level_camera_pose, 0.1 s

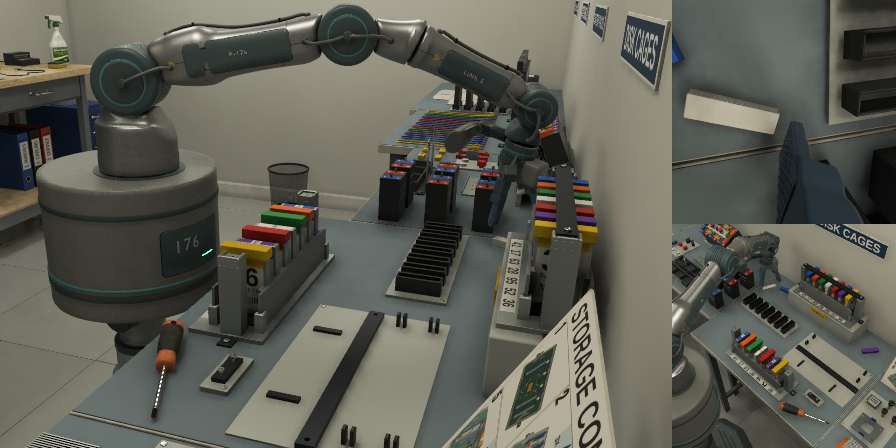R 341 441 1260, -15 98 13, -76 -20 62, 83. Base. Camera 1343, 1 34 94, 100 -2 0
R585610565485598513424480562083 B500500500

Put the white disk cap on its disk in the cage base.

R585611565
